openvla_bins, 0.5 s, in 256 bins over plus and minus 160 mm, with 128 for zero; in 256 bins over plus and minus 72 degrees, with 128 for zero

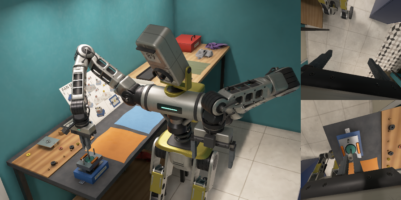R -295 214 1355, 6 88 47, -88 -17 44, 15. L 201 193 956, 7 88 47, 88 17 -44, 110. Base. Camera 970, -7 -88 -47

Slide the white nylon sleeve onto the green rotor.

128 133 130 128 128 128 23 128 128 128 128 128 128 255 128 128 128
